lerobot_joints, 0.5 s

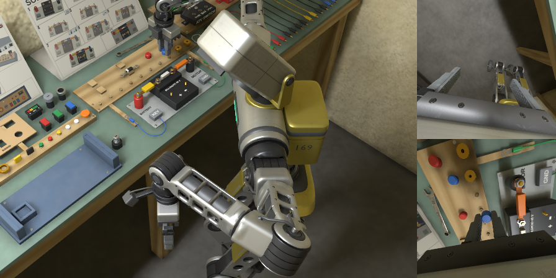R joints 37 104 -49 108 -83 75 142, 307 -501 944, 0 0 -100, -70 71 0, 22. L joints 1 115 23 126 -57 93 -138, 293 312 1115, 0 0 -100, 0 -100 0, 110. Torso joints 413. Base. Camera 277 1031 2279, -6 -64 -76, -100 5 4
{"right_j1.pos": 36.6, "right_j2.pos": 104.3, "right_j3.pos": -49.1, "right_j4.pos": 107.7, "right_j5.pos": -82.5, "right_j6.pos": 75.3, "right_j7.pos": 142.3, "right_grip.pos": 20, "left_j1.pos": 0.8, "left_j2.pos": 114.7, "left_j3.pos": 22.8, "left_j4.pos": 125.7, "left_j5.pos": -56.5, "left_j6.pos": 93.0, "left_j7.pos": -138.5, "left_grip.pos": 100, "t1.pos": 412.9, "forward.pos": 0.0, "left.pos": 0.0, "turn_left.pos": 0.0}

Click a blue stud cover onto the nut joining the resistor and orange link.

{"right_j1.pos": 37.2, "right_j2.pos": 107.2, "right_j3.pos": -46.1, "right_j4.pos": 124.9, "right_j5.pos": -82.8, "right_j6.pos": 76.0, "right_j7.pos": 157.9, "right_grip.pos": 0, "left_j1.pos": 0.7, "left_j2.pos": 114.6, "left_j3.pos": 22.8, "left_j4.pos": 125.8, "left_j5.pos": -56.5, "left_j6.pos": 92.9, "left_j7.pos": -138.4, "left_grip.pos": 100, "t1.pos": 413.0, "forward.pos": 0.0, "left.pos": 0.0, "turn_left.pos": 0.0}
